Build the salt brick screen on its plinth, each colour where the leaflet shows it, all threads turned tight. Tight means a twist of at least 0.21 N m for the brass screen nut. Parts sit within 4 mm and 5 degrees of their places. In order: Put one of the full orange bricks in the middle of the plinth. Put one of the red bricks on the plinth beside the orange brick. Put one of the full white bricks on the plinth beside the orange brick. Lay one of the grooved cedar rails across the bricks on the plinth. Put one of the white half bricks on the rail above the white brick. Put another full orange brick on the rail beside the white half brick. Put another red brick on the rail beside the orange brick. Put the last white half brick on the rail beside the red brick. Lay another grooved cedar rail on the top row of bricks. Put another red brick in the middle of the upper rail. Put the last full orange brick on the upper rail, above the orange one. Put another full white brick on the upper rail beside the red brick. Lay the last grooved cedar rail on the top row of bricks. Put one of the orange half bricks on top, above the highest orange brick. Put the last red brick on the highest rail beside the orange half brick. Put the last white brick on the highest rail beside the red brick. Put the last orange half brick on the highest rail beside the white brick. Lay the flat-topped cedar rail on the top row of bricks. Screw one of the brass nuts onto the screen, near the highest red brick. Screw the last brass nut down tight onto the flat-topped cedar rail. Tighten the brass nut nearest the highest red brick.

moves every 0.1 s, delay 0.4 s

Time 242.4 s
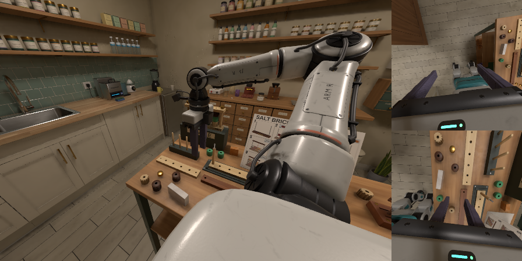C527 R496582349501600500556500583047e566497333 L423507241500600500545500589128e447466175 E437529

R477529486500502501500
R482521489500502501500
R490511494
hold
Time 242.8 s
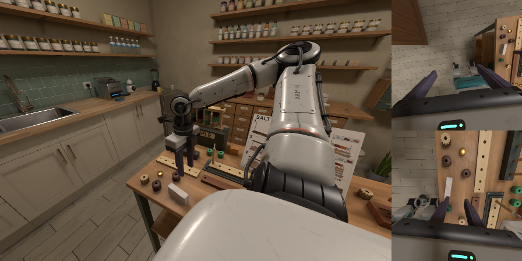C527 R484598341502600500559499581047e551500342 L423507241500600500545500589128e447466175 E437529

hold
hold
hold
R499511500
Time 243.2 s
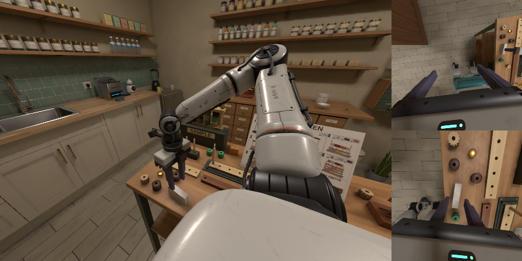C527 R479604338501600500560499580047e544500344 L423507241500600500545500589128e447466175 E437529

R500523500
R500530501
R500531500
R500527500
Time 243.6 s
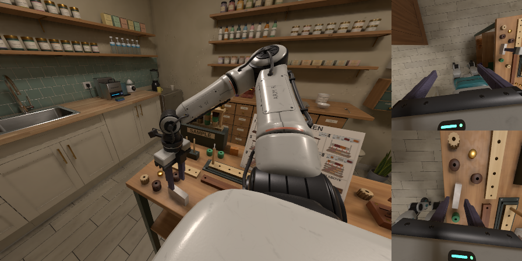C527 R479605338501600500560500580047e543501345 L423507241500600500545500589128e447466175 E437529

R500520500500500501500
R500510500
hold
R500500500
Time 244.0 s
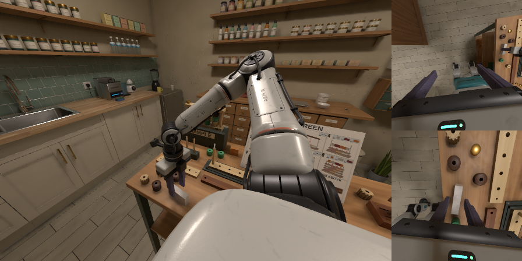C527 R479619338501600500560500580047e536505348 L423507241500600500545500589128e447466175 E437529

R500500500500500500460
R500500500500500500460
R500500500500500500460
hold
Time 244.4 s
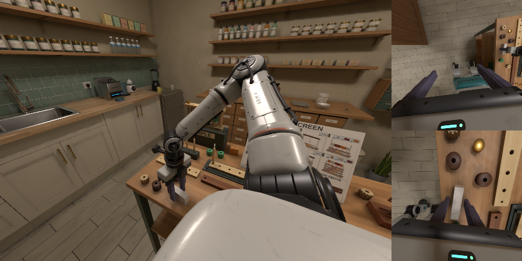C527 R479621338500600500560500580047e536506348 L423507241500600500545500589128e447466175 E437529

hold
R500500500500500500468
hold
hold
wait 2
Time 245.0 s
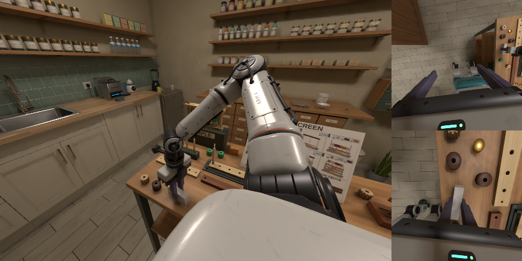C527 R479621338500600500560500580025e536506348 L423507241500600500545500589128e447466175 E437529

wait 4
R500486500
R500471500
R501458500
R505451502
R517454509500499499500e536491485
R530462515500498499500e543495482
R538468519500497500500e546496477
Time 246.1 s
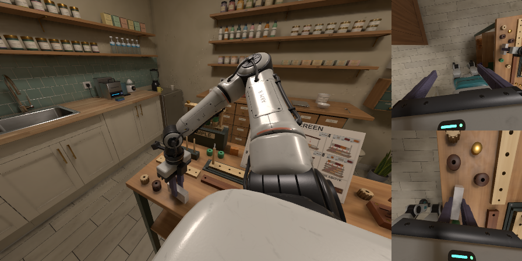C527 R479611338500600500560500580025e542503346 L423507241500600500545500589128e447466175 E437529

R541470521500497500500e542492472
R543470521500497499500
R543469522501497498500
R543470522501497499500
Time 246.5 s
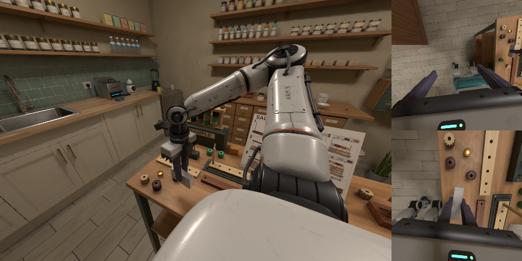C527 R488595343500600499558501581025e561500338 L423507241500600500545500589128e447466175 E437529

R543470522
R544469522500498499500
R543469523501497499500e518504480
R543469522501497499500e518511486
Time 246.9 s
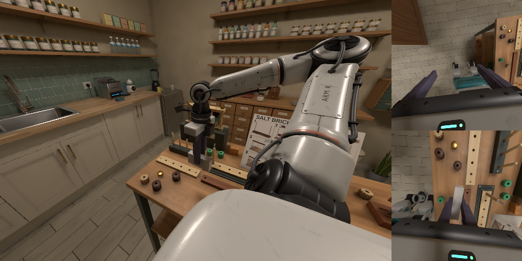C527 R506582352499600499554501584025e576497324 L423507241500600500545500589128e447466175 E437529

R543470522501497499500e514509489
R543470522500497499500
R543469522
R542470522501498499500
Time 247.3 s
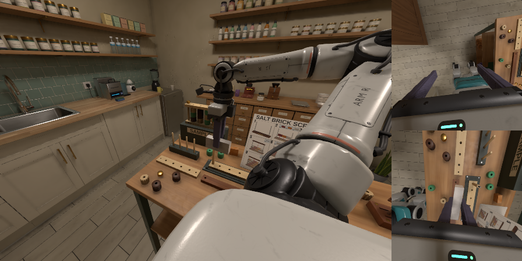C527 R524569361499600499551502586025e585499315 L423507241500600500545500589128e447466175 E437529

R540471521501497499500
R534475517
R525481513501499499500
R514489508
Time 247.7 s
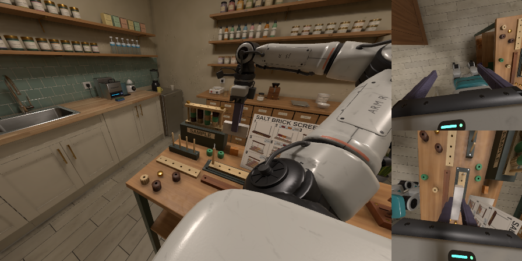C527 R542556370499600498548502588025e588500311 L423507241500600500545500589128e447466175 E437529

hold
R500499501500500499500
hold
R500499500
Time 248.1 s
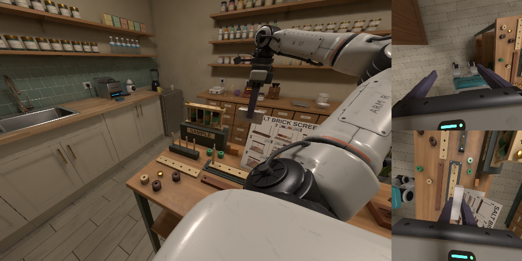C527 R555547377499600499545501589025e587499312 L423507241500600500545500589128e446466175 E437529

B497500500
B491500500
B483500500
B476500500
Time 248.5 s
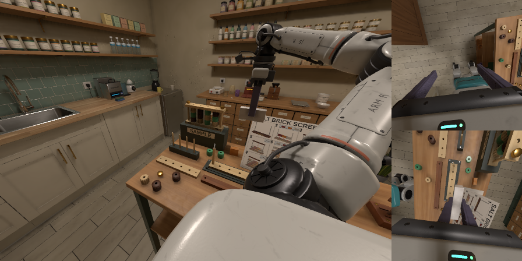C527 R555547377500600499545501589025e587499312 L423507241500600500545500589128e447466175 E437529

B470500499
B464500499
B458500499
B452500500
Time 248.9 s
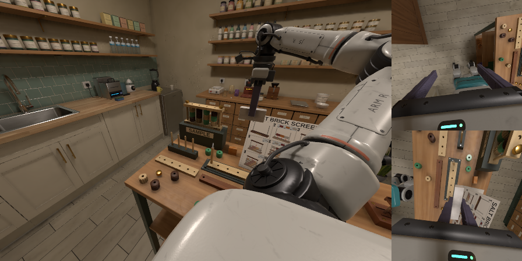C527 R556547377500600499545501589025e588499311 L423507241500600500545500589128e448466174 E437529

B447500500
B443500499
B439500499
B436500499
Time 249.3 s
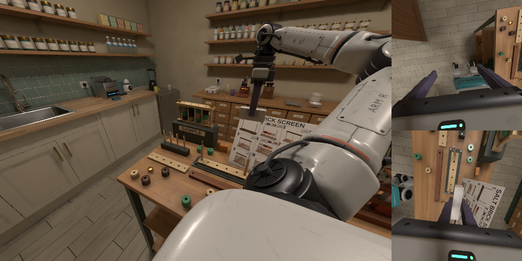C527 R556547377500600499545501589025e589499311 L423507241500600500545500589128e449466173 E437529

B433500499
B430500499
B429500499
B428500499
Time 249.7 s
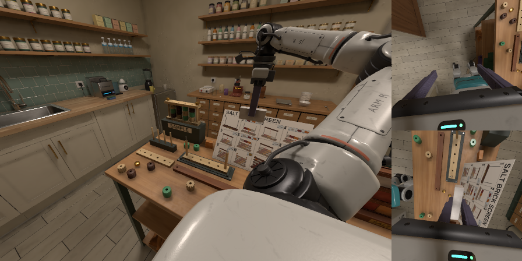C527 R556547377500600499545501589025e590499310 L423507241500600500545500589128e450466173 E437529

B428500499
B429500499
B431500499
B433500499
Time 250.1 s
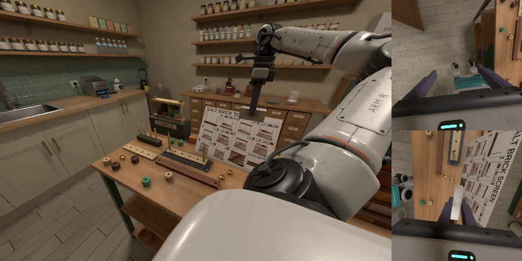C527 R556547377500600499545501589025e587499312 L423507241500600500545500589128e446466175 E437529

B435500499
B438501499
B442501499
B447500499
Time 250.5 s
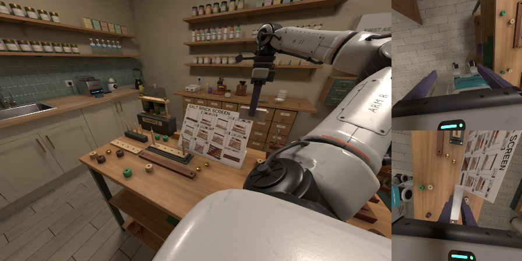C527 R556547377500600499545501589025e590499311 L423507241500600500545500589128e450466173 E437529

B452499499
B457500500
B463500500
B469500499
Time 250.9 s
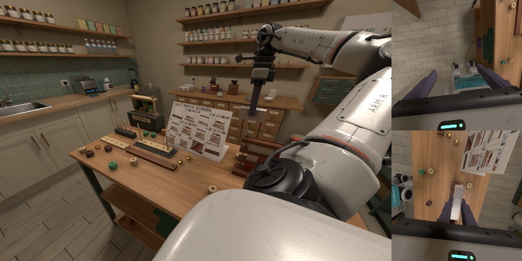C527 R556547377500600499545501589025e589499311 L423507241500600500545500589128e449466174 E437529

B476500499
B483500500
B490500500
hold
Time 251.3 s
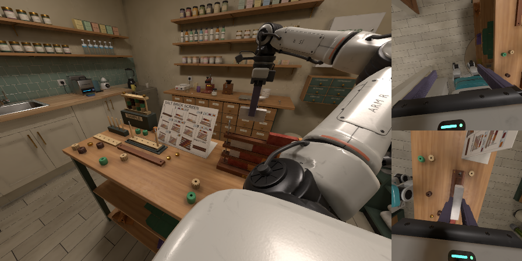C527 R555547377500600499545501589025e588499312 L423507241500600500545500589128e448466174 E437529

hold
R498501501
R496511502
R494522503
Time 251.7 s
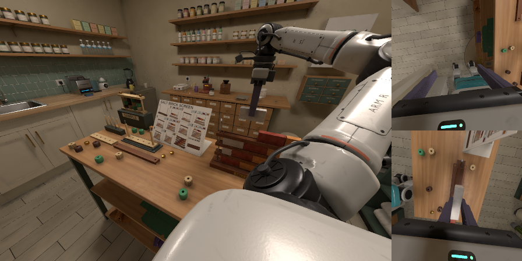C527 R556547377500600499545501589025e586499312 L423507241500600500545500589128e446466175 E437529

R494526503
R495525502500499500500
R498524501
R500524500
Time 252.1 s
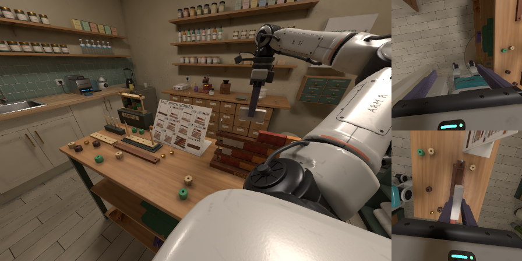C527 R554550378500600499545501589025e587501313 L423507241500600500545500589128e447466175 E437529

R501523499
R502521499
R501515499
R500509499
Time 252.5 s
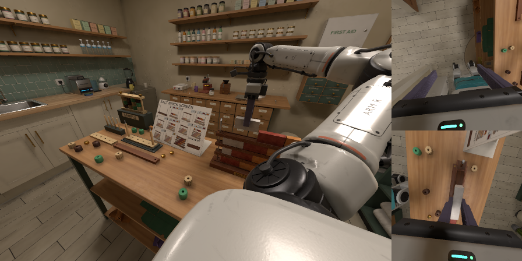C527 R553562379500600499544501590025e589504314 L423507241500600500545500589128e447466175 E437529

R500504499
hold
hold
hold
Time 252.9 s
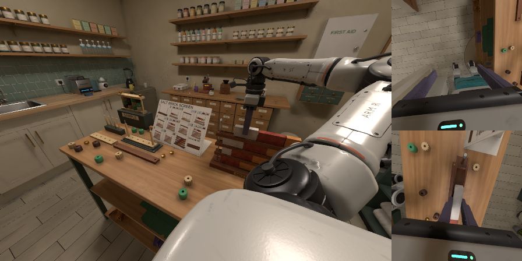C527 R553571378500600499544501590025e590506313 L423507241500600500545500589128e446466175 E437529

R500502500500500500522
hold
hold
hold
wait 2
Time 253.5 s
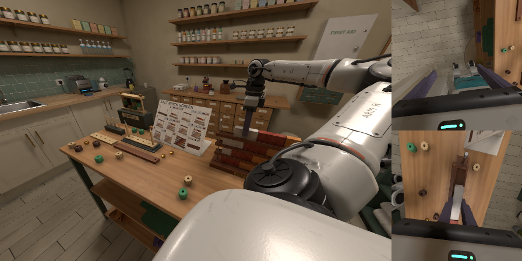C527 R553571378500600499544500590025e590506313 L423507241500600500545500589128e447466175 E437529

R500495500
R500486500
R500481500
R500480500
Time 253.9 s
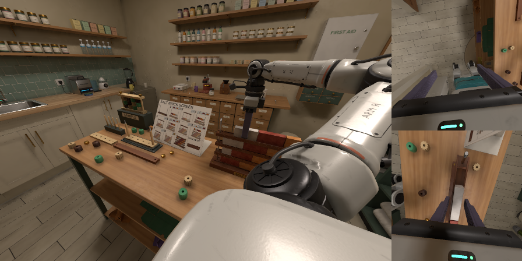C527 R553571378500600499544501590047e590506313 L423507241500600500545500589128e447466175 E437529

R500485500
R500493500
hold
hold
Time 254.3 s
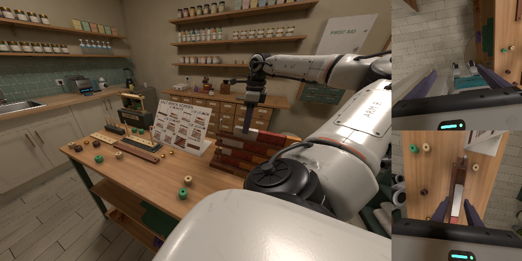C527 R553564378500600499544501590047e589504313 L423507241500600500545500589128e447466175 E437529

hold
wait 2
R501500500
hold
hold
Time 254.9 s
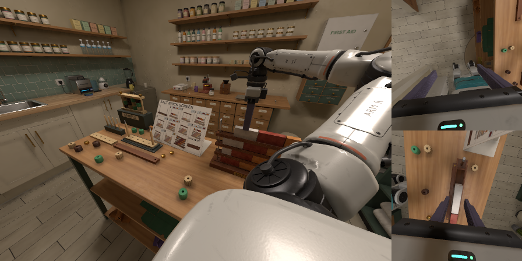C527 R554562378500600499544501590047e589503313 L423507241500600500545500589128e447466175 E437529

hold
B501500500
B505500500
B511500500
R499501500 B518500500
B525500500
B531500500
B537500500
B542500501
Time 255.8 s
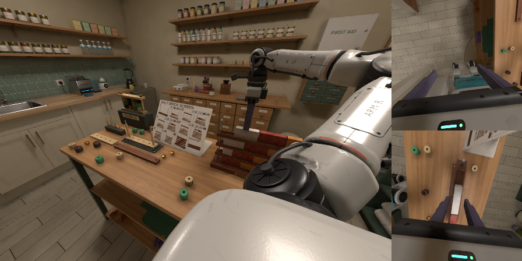C527 R554562378500600499544501590047e589504313 L423507241500600500545500589128e446466175 E437529

B547500501
B551500500
B555500500
B559500501
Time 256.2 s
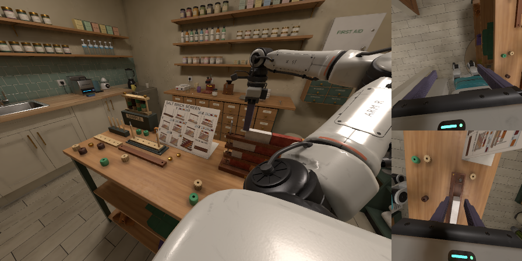C527 R554562378500600499544501590047e587504314 L423507241500600500545500589128e444466176 E437529

B563500501
B566500500
B568500500
B570500501
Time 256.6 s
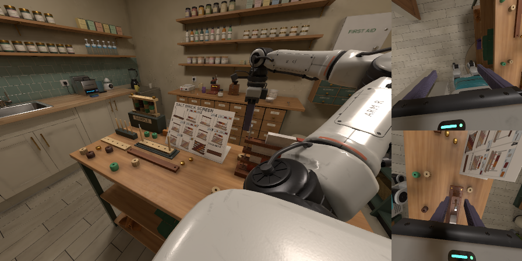C527 R554562378500600499544501590047e586504315 L423507241500600500545500589128e443466176 E437529

B572500501
B573500500
B573500500
B572500501
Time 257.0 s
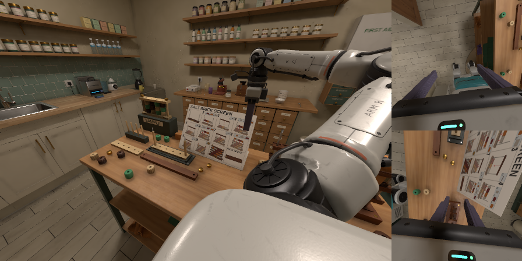C527 R554562378500600499544501590047e586504315 L423507241500600500545500589128e443466176 E437529

B571500501
B570500500
B569500500
B566500501
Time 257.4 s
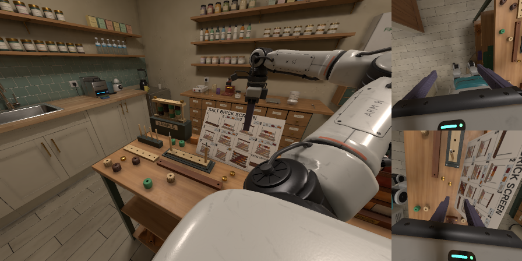C527 R554562378500600499544501590047e586504315 L423507241500600500545500589128e443466176 E437529

B563500501
B560500500
B556500500
B551500501
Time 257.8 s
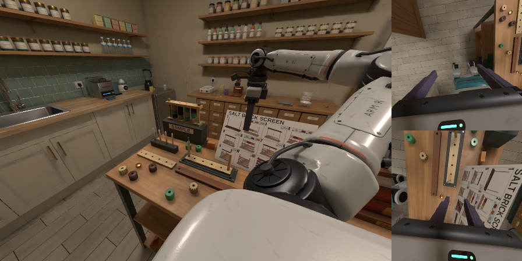C527 R554562378500600499544501590047e589504313 L423507241500600500545500589128e447466175 E437529

B547500501
B542500500
B536500500
B530500500
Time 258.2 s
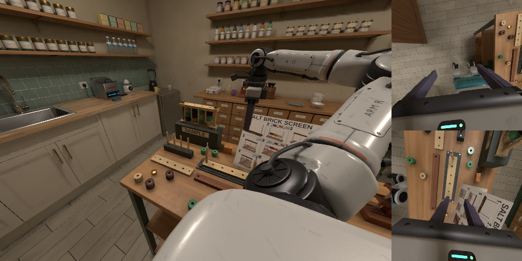C527 R554562378500600499544501590047e589503313 L423507241500600500545500589128e447466175 E437529

B525500500
B519500500
B513500500
B506500500
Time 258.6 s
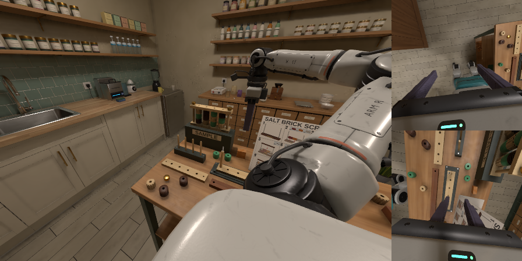C527 R554562378500600499544501590047e589503313 L423507241500600500545500589128e447466175 E437529

hold
hold
hold
hold
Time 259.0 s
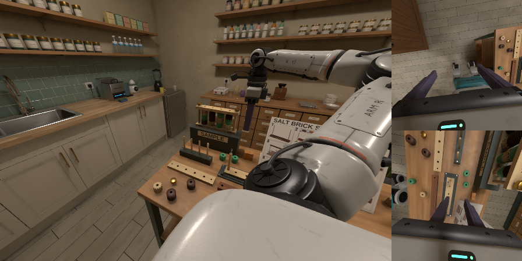C527 R554562378500600499544501590047e589503313 L423507241500600500545500589128e447466175 E437529

hold
hold
R501501501
R507507507500499500500
